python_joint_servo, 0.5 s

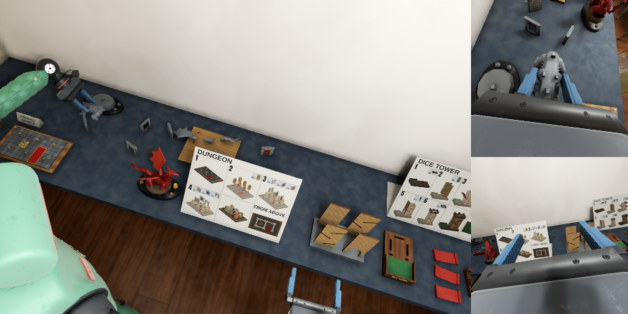R joints -16 46 42 136 -92 47 -17, 562 -480 1221, 87 49 -7, 49 -87 4, 110. L joints -19 60 28 99 -75 83 -68, 574 665 942, 31 -65 -69, -90 -44 1, 47. Torso joints 721. Base. Camera 100 -441 2187, 49 32 -81, 68 -72 13
right.servo_j([-0.281, 0.800, 0.735, 2.376, -1.610, 0.823, -0.299])
right.gripper.move(0.110)
left.servo_j([-0.332, 1.043, 0.496, 1.736, -1.301, 1.450, -1.184])
left.gripper.move(0.047)
torso.move(0.721)
base.move(0.000, 0.000, 0.000)

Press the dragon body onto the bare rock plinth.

right.servo_j([-0.280, 0.800, 0.739, 2.377, -1.607, 0.825, -0.297])
left.servo_j([-0.050, 1.117, 0.243, 1.441, -1.293, 1.418, -1.261])
left.gripper.move(0.036)
torso.move(0.719)
